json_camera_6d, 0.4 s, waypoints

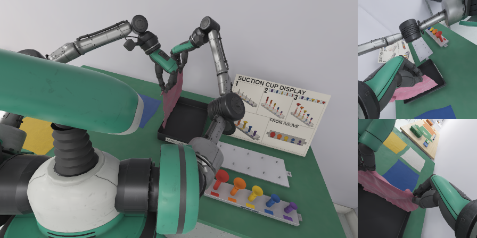R -6 -225 784, -11 74 67, -95 -26 14, 0, tips 15 36 126, 22 51 126, 3 51 126, -13 47 122, -27 49 109. L -53 -117 651, -11 73 67, -95 -27 13, 0, tips 16 -42 125, 23 -54 126, 4 -50 126, -12 -47 122, -28 -49 109. Base. Camera 619, 11 -74 -67
{"right": {"position": [-0.006, -0.225, 0.784], "rotation": [-0.277, 0.621, -0.734, -0.955, -0.264, 0.137], "gripper": 0.000, "thumb": [0.015, 0.036, 0.126], "index": [0.022, 0.051, 0.126], "middle": [0.003, 0.051, 0.126], "ring": [-0.013, 0.047, 0.122], "little": [-0.027, 0.049, 0.109]}, "left": {"position": [-0.053, -0.117, 0.651], "rotation": [-0.276, 0.628, -0.728, -0.954, -0.269, 0.130], "gripper": 0.000, "thumb": [0.016, -0.042, 0.125], "index": [0.023, -0.054, 0.126], "middle": [0.004, -0.050, 0.126], "ring": [-0.012, -0.047, 0.122], "little": [-0.028, -0.049, 0.109]}, "base": [0.000, 0.000, 0.000]}

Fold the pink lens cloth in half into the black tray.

{"right": {"position": [-0.005, -0.225, 0.785], "rotation": [-0.278, 0.621, -0.733, -0.954, -0.264, 0.138], "gripper": 0.000, "thumb": [0.016, 0.053, 0.120], "index": [0.020, 0.041, 0.122], "middle": [0.005, 0.045, 0.124], "ring": [-0.012, 0.047, 0.122], "little": [-0.027, 0.049, 0.109]}, "left": {"position": [-0.053, -0.117, 0.651], "rotation": [-0.276, 0.627, -0.729, -0.954, -0.270, 0.129], "gripper": 0.000, "thumb": [0.017, -0.063, 0.117], "index": [0.020, -0.042, 0.121], "middle": [0.005, -0.042, 0.122], "ring": [-0.012, -0.047, 0.122], "little": [-0.028, -0.050, 0.109]}, "base": [0.000, 0.000, 0.000]}
